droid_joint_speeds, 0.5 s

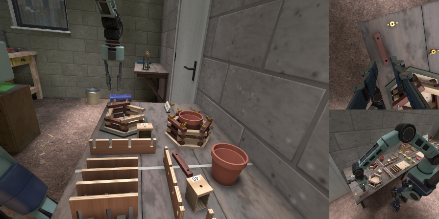R joints -60 58 12 77 -14 47 -15, 262 548 119, 0 0 -100, 100 2 0, 30. Torso joints 364. Base. Camera 379 -252 334, 16 91 -38, 99 -14 8

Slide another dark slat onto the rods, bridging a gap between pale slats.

[-0.03, 0.21, -0.01, -0.12, -0.05, -0.09, -0.06, 0.78, 0.000, 0.000, 0.000, 0.000]
